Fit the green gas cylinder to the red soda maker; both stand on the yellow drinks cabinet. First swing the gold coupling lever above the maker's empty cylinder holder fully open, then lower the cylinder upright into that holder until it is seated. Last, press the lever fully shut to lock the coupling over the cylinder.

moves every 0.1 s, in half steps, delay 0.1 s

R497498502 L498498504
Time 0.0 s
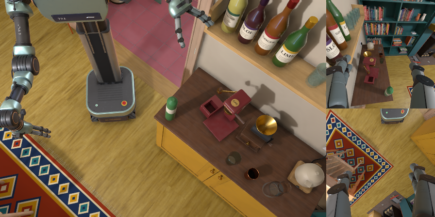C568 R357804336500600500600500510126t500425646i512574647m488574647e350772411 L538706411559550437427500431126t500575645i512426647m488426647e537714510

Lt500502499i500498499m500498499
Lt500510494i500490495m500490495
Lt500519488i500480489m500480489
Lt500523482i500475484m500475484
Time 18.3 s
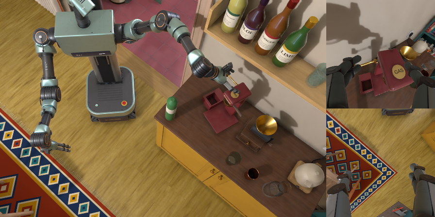C568 R357884336500600500600500510126t500425646i512574647m488574647e350852411 L595786403577563509522488403095t500560646i512449647m488448646e513760469

L508508528488464500500t500479501i500517500m500518500
L508508531487464499500t500497500i500499500m500499501
L505508530489466498500t500501499m500494500
L504506528490470499500
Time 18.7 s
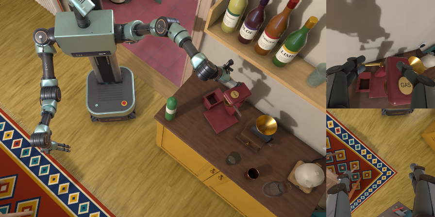C568 R357884336500600500600500510126t500425646i512574647m488574647e350852411 L598788409573565524547479414074t500547647i512456647m488456647e513763463

L502502522492478498500
L501500516494484499500
hold
L496498505
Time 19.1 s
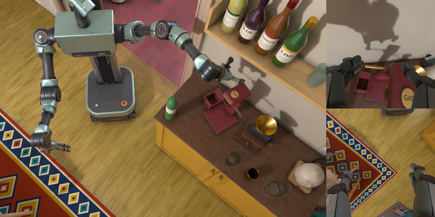C568 R357884336500600500600500510126t500425646i512574647m488574647e350853411 L599789413569566531559475424088t500553646i512449647m488448646e514765460

hold
hold
L497512502
L498526501500498500500
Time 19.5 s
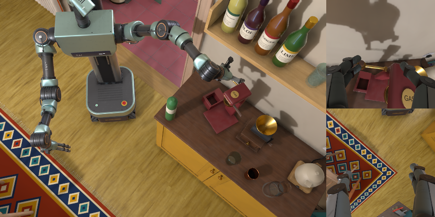C568 R357884336500600500600500510126t500425646i512574647m488574647e350853411 L598789413569566531559475423088t500553646i512448647m488448646e514765460

L499536503
L500536504504498502500
L502536506506500506500
L503534505507500507500
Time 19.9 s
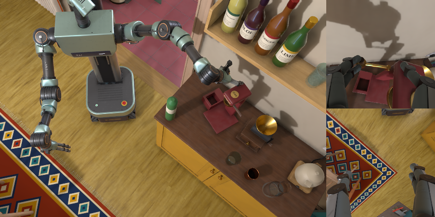C568 R357884336500600500600500510126t500425646i512574647m488574647e350852411 L599796414568565533560476424090t500555645i512448647m488448646e516766461

L506542498508502509500
L509546492510502512500t500494501
L508546483t500493501
L507546474511504514500t500492501
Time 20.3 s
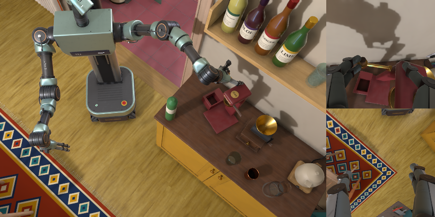C568 R356884337500600500600500510126t500425646i512574647m488574647e350852411 L598796414568565533560475424093t500558644i512448647m488448646e516768460

L505546471511506514500t500491502
L504546469t500491502
L502546473514508515500t500490502
L502546473t500489502
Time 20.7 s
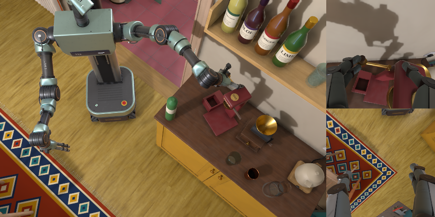C568 R356884337500600500600500510126t500425646i512574647m488574647e350852410 L598797409569565532560473424093t500558645i512448647m488448646e514770455

R508500497 L503546479t500488502
L503544482515506516500t500487502
L503546486t500486502
hold
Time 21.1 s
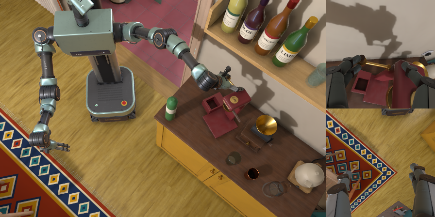C568 R356884337500600500600500510126t500425646i512574647m488574647e350852410 L598796405570564531559473424091t500556645i512448647m488448646e513772450

Lt500487501
Lt500487501
Lt500486501
L505548497516508518500
L507552500516510518500t500486501
L509556506518512517500t500486500
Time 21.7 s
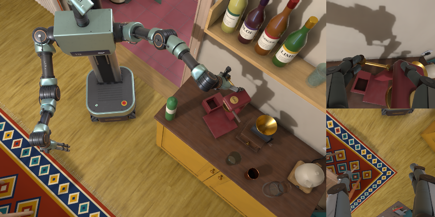C568 R356884337500600500600500510126t500425646i512574647m488574647e350852410 L598796405570564531558473423090t500555645i512448647m488448646e513772450

L513560509519512519500t500485500
L515562509521512518500
R508500497 L516564511521512518500t500482501
L516566511522512519500
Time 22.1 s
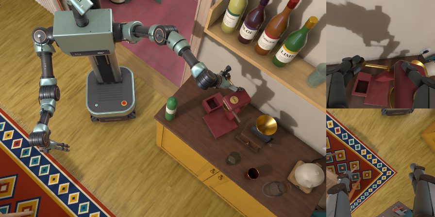C568 R356884337500600500600500510126t500425646i512574647m488574647e350852410 L599797406573562528553474420092t500557644i512448647m488448646e514770454

L515566509522510519500t500480501
L516564506522508519500t500479502
L515564505522506519500t500477502m500502501
L515564505523508518500
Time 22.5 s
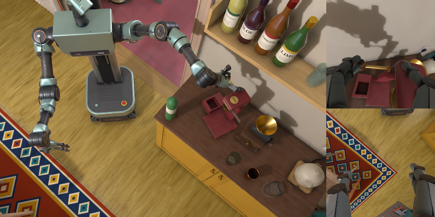C568 R356884337500600500600500510126t500425646i512574647m488574647e350852411 L599797407575562525550473418094t500558644i512448647m488446646e515768458

L518566505523512518500t500475501
L518566505523512518500m500503501
L518566505523512518500t500474501
L518566505523512518500t500473500m500504501
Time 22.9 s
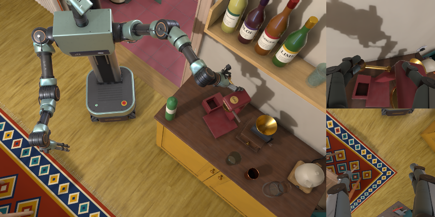C568 R356884337501600500600500510126t500425646i512574647m488574647e350852410 L599797407576561523547473416094t500558645i512448647m488446646e516767461

L518566505523510518500t500472500
L518566505523512518500t500471500m500505501
L518566505525512517500
L516566506525512517500t500470500m500506502
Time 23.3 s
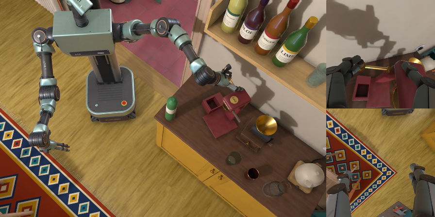C568 R356884337500600500600500510126t500425646i512574647m488574647e350852410 L600797408577560520543473414094t500557645i512448647m488445646e517767463

L515566505525512517500m500507502
L517566504523512518500t500469499
L517566504523512518500t500468499m500508501
L517566504523512518500m500509501
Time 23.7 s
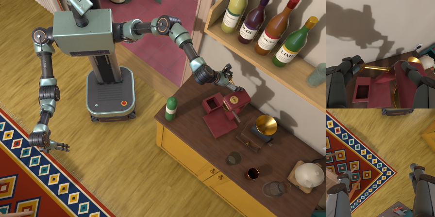C568 R356884337500600500600500510126t500425646i512574647m488574647e350852410 L600797408579559518540473412094t500557645i512448647m488445647e518766466

L517566504525514517500t500468499m500510501
L517566504524516515500t500467499
L517568504524516515500m500511501
L517568504525514517500m500512501
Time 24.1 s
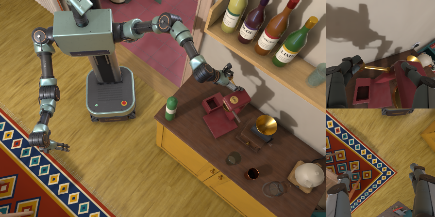C568 R355884337500600500600500510126t500425646i512574647m488574647e350852410 L601796408580558513534473410093t500556646i512448647m488444646e520766470

Lt500468498m500513501
L515568502525510517500m500514501
Lt500467498
Lm500515501
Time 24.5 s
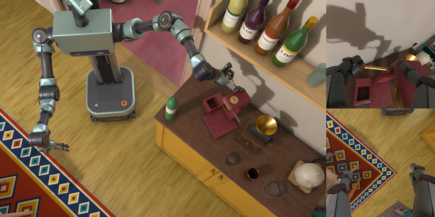C568 R355884337500600500600500510126t500425646i512574647m488574647e350852410 L601796408581558511532473409092t500555645i512448647m488444646e520766471

hold
Lm500516501
L517568501525508517500m500517501
L517568501525510517500
L520568502525512517500m500518501
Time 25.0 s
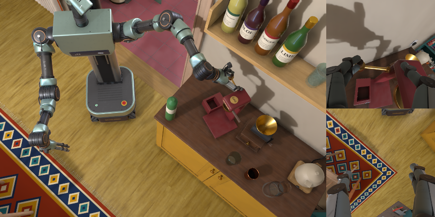C568 R355884337501600500600499510126t500425646i512574647m488574647e350852410 L601796408581558510530473408092t500555645i512448647m488444646e521766472

L520568502527514516500m500519501
L519568500527516516500
L519568500526516514500m500520501
L519568500526514514500
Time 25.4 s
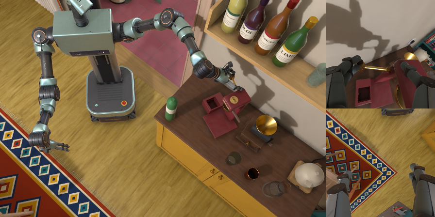C568 R356884337501600500600499510126t500425646i512574647m488574647e350852410 L602796408581558505525474407092t500555645i512448647m488444646e522767475

L518568498527512516500m500521500
L519568497527512516500m500522500
L519568497526514514500
L519568497526514514500m500523500
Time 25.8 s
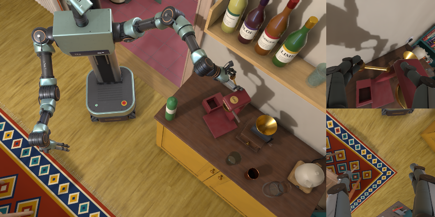C568 R355884337501600500600499510126t500425646i512574647m488574647e350852410 L602796409581558502521474406092t500555645i512448647m488445646e523767478

L518568495527514513500m500524500
L518568495527512513500
L518568495527512513500m500525500
L517568494526514512500
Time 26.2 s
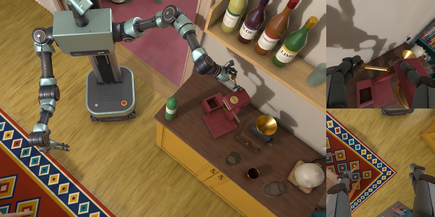C568 R355884337501600500600500510126t500425646i512574647m488574647e350852410 L603796409581558498516474405091t500555645i512448647m488445646e525768481

L519568493526516512500
L519566493526516512500t500469498m500526499
L519566493526516512500m500527499
L519566493526516512500
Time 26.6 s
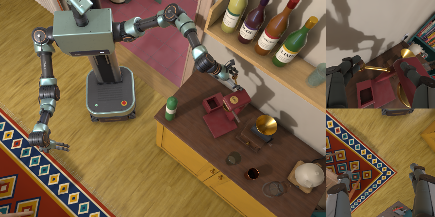C568 R356884337500600500600500510126t500425646i512574647m488574647e350852410 L604796409581558493509475404091t500554645i512448647m488445646e527770485

Lm500528499
hold
L515566490528508511500m500528499
Lt500470499m500529499
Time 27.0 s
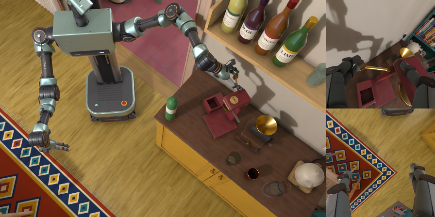C568 R355884337500600500600500510126t500425646i512574647m488574647e350852410 L604796409581558490507475403090t500554645i512448647m488445646e527771486

hold
hold
L515568490526508512500m500529499
L517568489528510511500t500470499m500530498
L517570489527512509500
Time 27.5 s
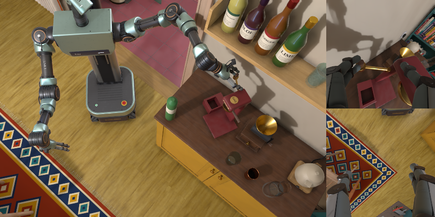C568 R355884337501600500600500510126t500425646i512574647m488574647e350852410 L605796409580559490505475403090t500555645i512448647m488446646e528771486

L517572489527514509500t500470499
L517572489528512511500m500530498
L517574486528512511500t500470499
hold
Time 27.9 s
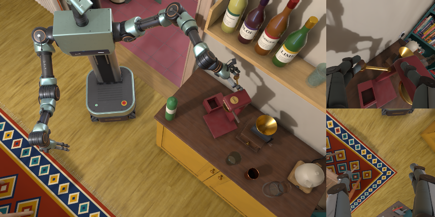C568 R355884337501600500600500510126t500425646i512574647m488574647e350852410 L605796409580558487502475403091t500555646i512448647m488447646e528772488

Lt500470499
Lm500530498
hold
L514566489527506509500
L507534496515504505500
L498498501503500501500
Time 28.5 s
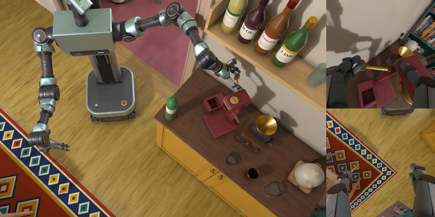C568 R355884337500600500600500510126t500425646i512574647m488574647e350852410 L605796409580558486501475403090t500555646i512448647m488448646e529773488

L499470503503500501500m500529498
L500452507t500486499m500506500
L492454510t500516501m500481502
L489474509t500524501m500475502
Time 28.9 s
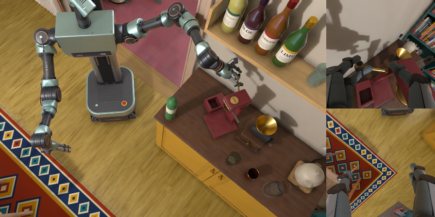C568 R357884335499600500600500510126t500425646i512574647m488574647e350852410 L606792408580558486502474404049t500527645i512448647m488474645e527770490

Lt500522500m500480500
Lt500513499
hold
L497500502
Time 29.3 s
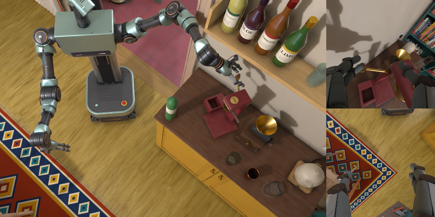C568 R357884336500600500600500510126t500425646i512574647m488574647e350853411 L605789409580558486501475403086t500552646i512448647m488449647e526769490

L487498499t500503500i500498500m500498500
L477498493502502499500t500502500m500498500
L459502484504506500500
L437506476507512500500
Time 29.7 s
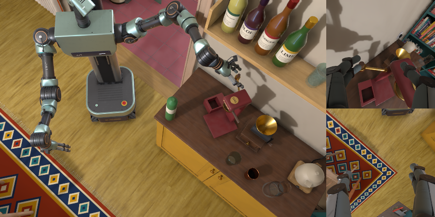C568 R357884336500600500600500510126t500425646i512574647m488574647e350852411 L602789408580558486500476403091t500554646i512447647m488447647e525767490

L417510475510518501500
L405512478511522502500
L402512484511524502500
L398514489509528504500
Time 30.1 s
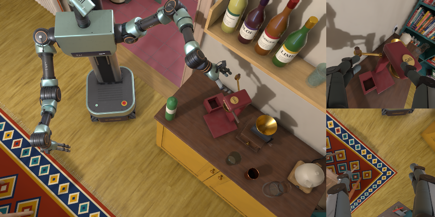C568 R357884336500600500600500510126t500425646i512574647m488574647e350852411 L585792402577560480487484402091t500555646i512446647m488447647e523764493

L398516496508528505500
L400516500508528505500
L397518502508530505500
L398518504507532503500
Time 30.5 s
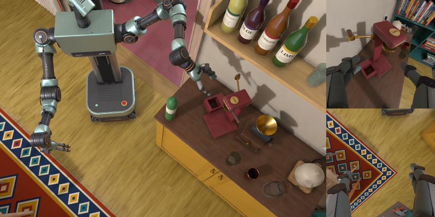C568 R357884336500600500600500510126t500425646i512574647m488574647e350853411 L566795401572563470470489405091t500555646i512446647m488447647e522763499

L397520506507532503500
L399522510507532503500
L399526510508532505500
L402528510508532505500
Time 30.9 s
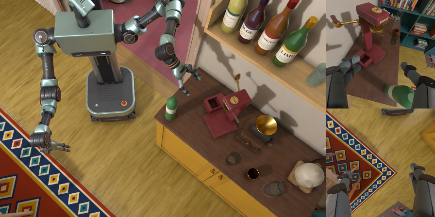C568 R357884336500600500600500510126t500425646i512574647m488574647e350852411 L544800402562566457449493414091t500555646i512446647m488447647e521763506

L405536511508532502500
L410544508508534502500
L421552503509532504500
L440558495509528504500
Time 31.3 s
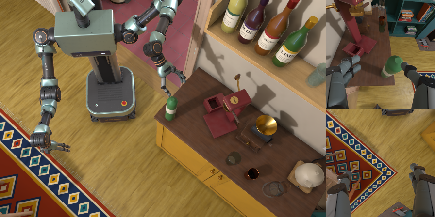C568 R357884336500600500600500510126t500425646i512574647m488574647e350852411 L522809403548570447428497430091t500555646i512446647m488447647e518762510

L458554494509522504500
L474542493508514502500
L486524497506508501500
L493508500
